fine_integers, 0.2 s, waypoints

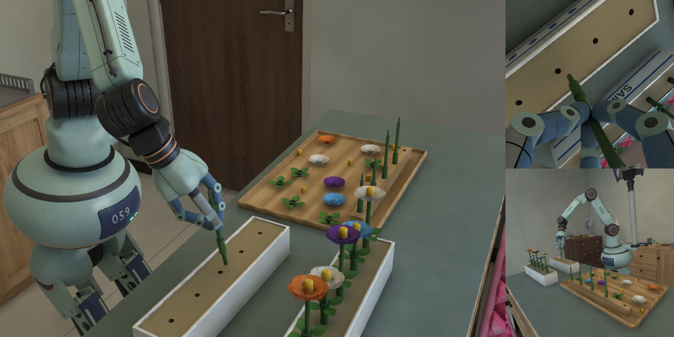R 456 -180 179, 36 29 -89, 82 34 45, 5, tips 0 -9 147, 9 5 147, -9 6 147. Base. Camera 911 -841 699, -43 77 -46, 88 48 -3
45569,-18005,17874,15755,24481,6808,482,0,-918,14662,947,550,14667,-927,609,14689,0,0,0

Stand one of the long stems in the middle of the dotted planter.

45604,-18012,17749,16012,24887,5734,0,0,-611,14490,494,302,14398,-418,253,14439,-22,29,-7
